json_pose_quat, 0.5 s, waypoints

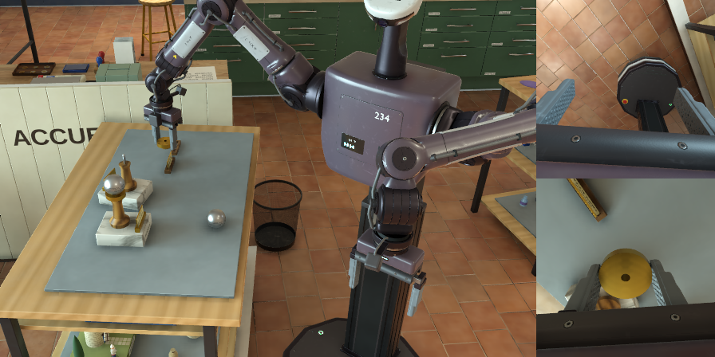R 178 -655 157, 0 0 -100, -10 99 0, 53. L 480 229 270, 0 0 -100, 0 -100 0, 110. Base. Camera 1243 510 1031, -68 -49 -54, -59 80 2
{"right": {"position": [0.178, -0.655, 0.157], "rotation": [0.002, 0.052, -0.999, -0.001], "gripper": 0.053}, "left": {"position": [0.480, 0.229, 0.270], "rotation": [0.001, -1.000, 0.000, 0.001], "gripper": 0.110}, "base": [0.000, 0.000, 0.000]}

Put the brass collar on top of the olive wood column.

{"right": {"position": [0.286, -0.681, 0.193], "rotation": [0.000, 0.172, -0.985, 0.002], "gripper": 0.043}, "left": {"rotation": [0.000, -1.000, 0.000, 0.000]}}
